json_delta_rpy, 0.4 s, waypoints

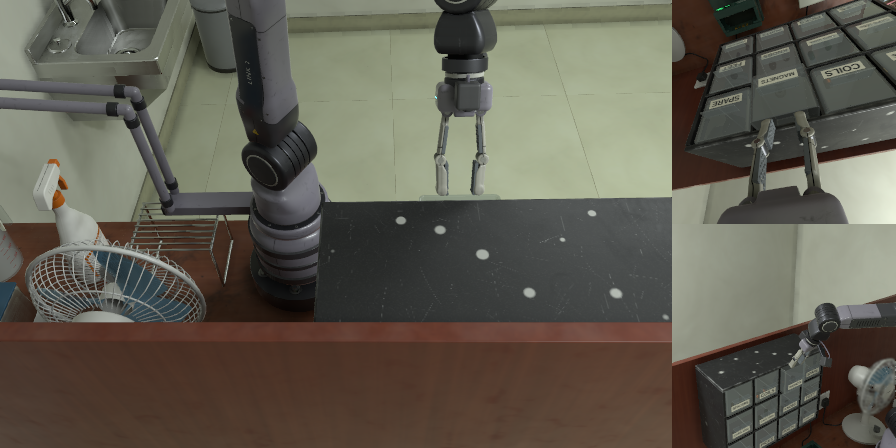R 259 251 10, 50 0 -87, 0 100 0, 25. Camera 705 162 488, -63 -7 -78, -4 100 -6

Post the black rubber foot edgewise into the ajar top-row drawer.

{"arm": {"position": {"x": -0.3, "y": -0.4, "z": 2.1}, "rotation": {"roll": 0.0, "pitch": 0.1, "yaw": -0.1}, "grip": 0.40}}
